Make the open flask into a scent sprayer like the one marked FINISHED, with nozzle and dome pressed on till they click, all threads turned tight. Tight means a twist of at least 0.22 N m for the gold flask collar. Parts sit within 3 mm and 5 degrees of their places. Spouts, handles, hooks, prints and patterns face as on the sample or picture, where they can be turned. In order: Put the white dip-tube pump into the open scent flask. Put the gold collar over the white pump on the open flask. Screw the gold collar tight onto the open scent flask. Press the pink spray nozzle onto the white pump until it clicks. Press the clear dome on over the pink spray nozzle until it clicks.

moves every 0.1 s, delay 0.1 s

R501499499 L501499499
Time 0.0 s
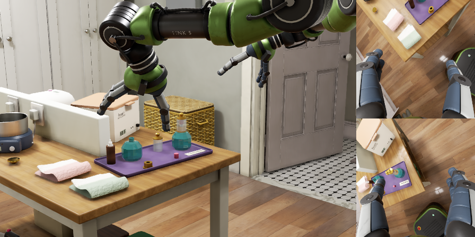C514 R550571657455579541587529539126t500425646i512574647m488574647e608506560 L475571539474584548595531498126t500575645i512426647m488426647e550506476

B501495500
B505484500
R501500501 B510469500
B514457500
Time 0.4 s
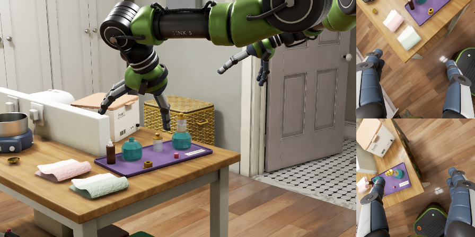C514 R550570659455579541587529539126t500425646i512574647m488574647e608506563 L476571542474584548595531498126t500575645i512426647m488426647e551506479

B516451500
B516450499
B514456499
B510468500
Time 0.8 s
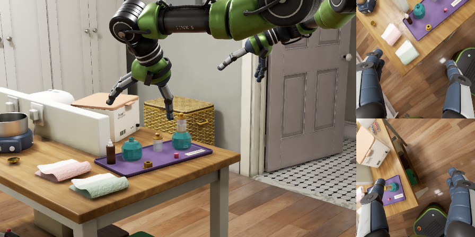C514 R552572684455580540587530539126t500425646i512574647m488574647e609506584 L478571566474584547595531497126t500575645i512426647m488426647e552506499

B505484500
hold
hold
hold
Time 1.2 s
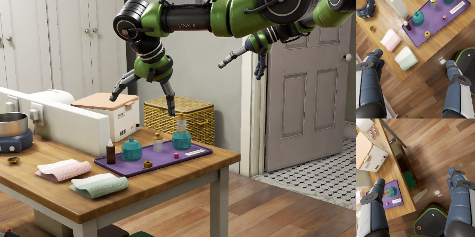C514 R553571689455579541587529539126t500425646i512574647m488574647e611506592 L478571572474584548595531497126t500575645i512426647m488426647e553506509

hold
hold
hold
hold
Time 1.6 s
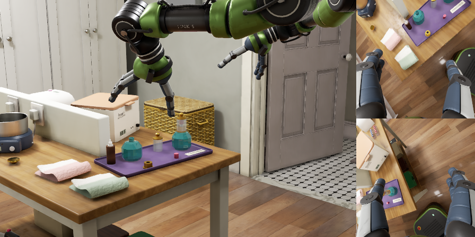C514 R552571689455579541587529539126t500425646i512574647m488574647e610506592 L478571571474584548595531497126t500575645i512426647m488426647e553506508

hold
hold
hold
L500500499
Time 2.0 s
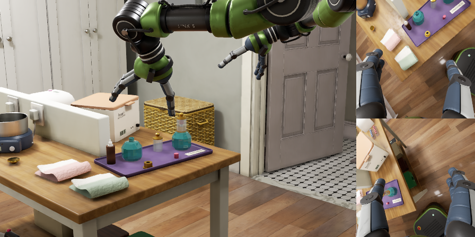C514 R553571689455579541587529539126t500425646i512574647m488574647e610506593 L478571571474584548595531497126t500575645i512426647m488426647e553506509

hold
Rt500501500i500499500m500499500 Lt500499500i500501500m500501500
R494497498500498499500t500509500i500491500m500491500 L504497507504499502500t500491500i500509500m500509500
R482492495499496498500t500512500i500488500m500488500 L508494517511498504500t500488500i500512500m500512500
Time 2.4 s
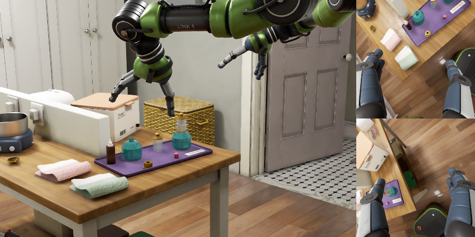C514 R552571689455579541587529539126t500426646i512573647m488573647e610506592 L478571572474584548595531498126t500574646i512427647m488427647e553506508

R465485490499493496500t500511499i500489499m500489499 L514488531520495507500t500489500i500511500m500511500
R449478484498490495500t500510499i500490499m500490499 L519482543529492509500t500489500i500511500m500511500
R437473476498488494500t500511500i500489500m500489500 L524476551534489509500t500489500i500511500m500511500
R431469470499487495500t500512500i500488500m500488500 L528470553537486509500t500489500i500511500m500511500
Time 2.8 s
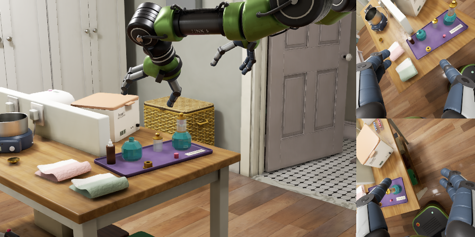C514 R540566686456582536585526546099t500441645i512557646m488557646e611506595 L482567583465569563592537511099t500559646i512443647m488443647e559507506

R430466463499488496500t500505501i500496501m500496501 L529466550538483507500t500500499i500500499m500500499
R431464458499488497500t500516500i500488500m500488500 L530464544537480504500t500490500i500508500m500508500
R434463452500489498500t500501500i500499500m500499500 L530464536535476501500t500496500i500504500m500504500
R438463448500490499500t500514498i500489499m500489499 L530467528533473497500t500496500i500505500m500505500
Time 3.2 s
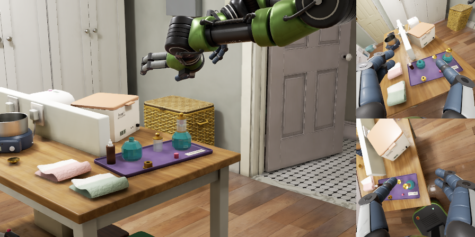C514 R517556674456585529579522557073t500455646i512546647m488546647e611507600 L491555600447536576584532543081t500549646i512451647m488451647e570507499

R442463443500491500500t500497500i500501500m500501500 L528475518527471493500t500487499i500511500m500511500
R446462440499491501500t500497500i500501500m500501500 L526484509521471490500t500499500i500501500m500501500
R451462437499492502500 L522493502513474489500t500503500i500498500m500498500
R455462434498492503500 L519500497507479489500t500506500
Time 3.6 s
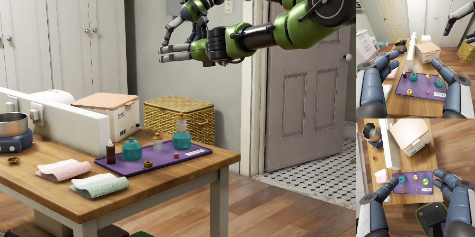C514 R498544655454585525573521565073t500455646i512544647m488544647e608507604 L499546606425520564566509575069t500543646i512457647m488457647e574506491

R460463432498492503500 L513502496503486492500
R465463432498493504500
R472466436497493504500
R478470442497494504500
